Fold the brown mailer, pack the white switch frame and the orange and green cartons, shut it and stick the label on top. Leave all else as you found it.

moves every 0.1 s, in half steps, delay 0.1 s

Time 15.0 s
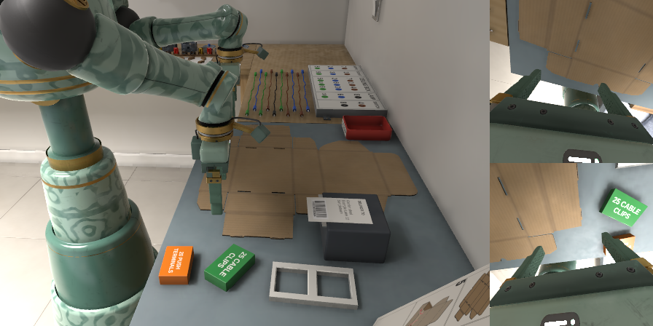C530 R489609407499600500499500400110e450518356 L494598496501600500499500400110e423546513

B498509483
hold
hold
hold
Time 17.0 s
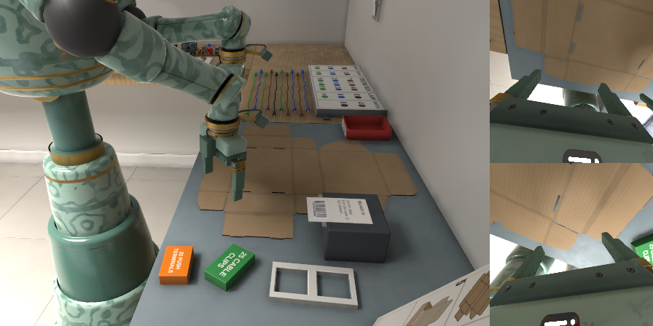C530 R489615427494600502562506422110e454520379 L496598493501600500491500400110e426546516

R529494566504428495500e523488570
R529490560503436493500e518488565
R528490551501444492500e515488557
R523490541500454494500e510490547
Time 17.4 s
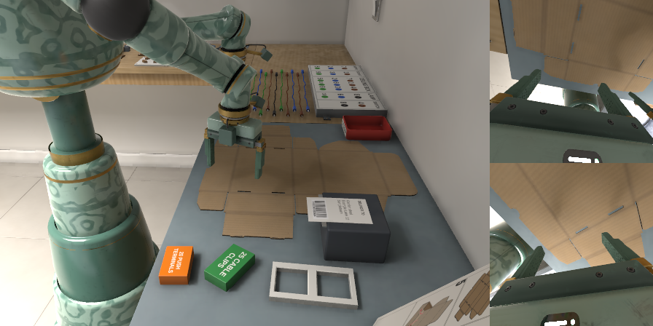C530 R496615441496600503593505464110e459518395 L496598493501600500491500400110e426546516

R517492530501468496500e506492534
R510494519501482496500
R505496508501492498500
hold
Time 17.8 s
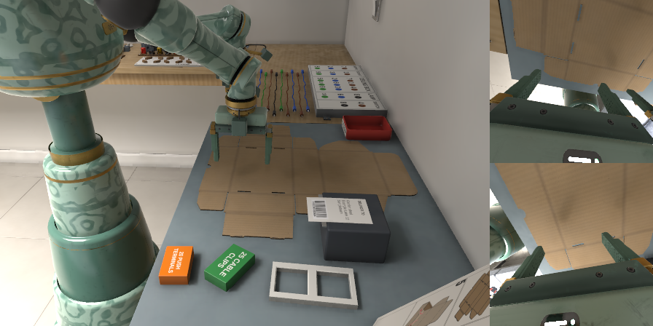C530 R500613448499600503599501490110e460516403 L496598493501600500491500400110e426546516

hold
R498500499500500500470 L492502499504524495494
R498500499500500500460 L483506500508550490488
R498498499500500500460 L479506499509558488500
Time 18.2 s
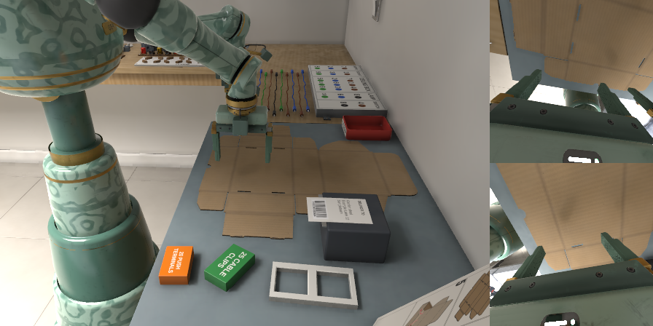C530 R500613448499600503600501491092e460516403 L495598493502600501484501401104e426546517

R500498500500500500460 L479506499508558490495
R500498500500500500467 L482506497508558490500
R500500500500500500470 L482508497509558488494
R500500500 L480506497509558488500
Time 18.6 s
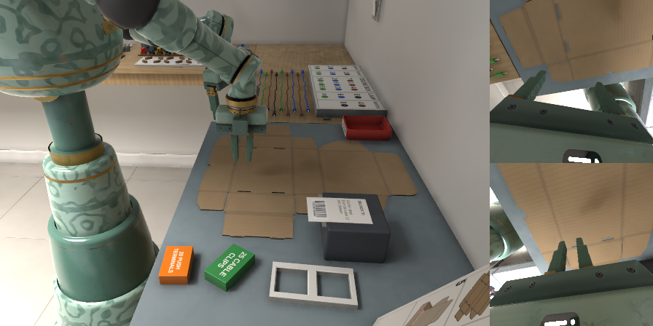C530 R500613448499600503600501491020e460516403 L491599493510599505448510415093e422546527

L480506497509558488494
L480506497508558490500
L482506497508558490495
L482506496509558488500
